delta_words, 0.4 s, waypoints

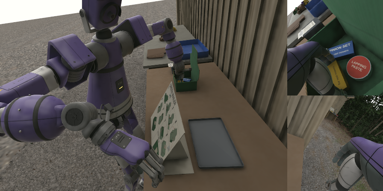R -40 398 268, 27 95 -15, 84 -31 -45, 46, tips 15 17 124, 21 78 126, 4 78 125, -13 78 121. L 222 710 1270, 0 100 -1, -17 0 -98, 69, tips 15 -5 124, 21 -89 126, 4 -90 125, -13 -90 122. Base. Camera 1532, -7 53 84, 99 13 0

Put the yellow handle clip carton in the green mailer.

R right 0 tipaway 0 open 1t500500500i500501499m500500500r500500501 L down 26 tipaway 0 close 15t500496500i500502500m500501500r500501500 B499500500
